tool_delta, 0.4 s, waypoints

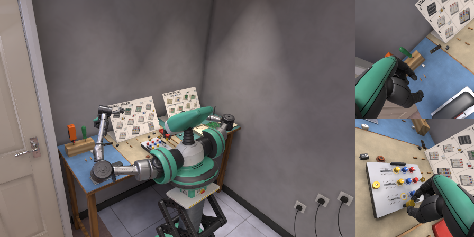R 1 970 1569, -1 100 0, -100 -1 4, 4, tips 15 33 124, 15 60 126, 7 45 62, -10 42 56, -22 42 51. L -387 772 1265, 0 100 0, 51 0 -86, 15, tips 15 -26 124, 15 -68 125, 6 -44 74, -9 -40 66, -21 -39 60. Base. Camera 1065, 4 45 89, 100 -8 0

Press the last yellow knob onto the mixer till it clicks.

R510540514499500500496t501509498i501492498m500500500r500500501l500500500 L500500500500500500499t500501500i500500500m500500500r500500500l500500500 B500500500
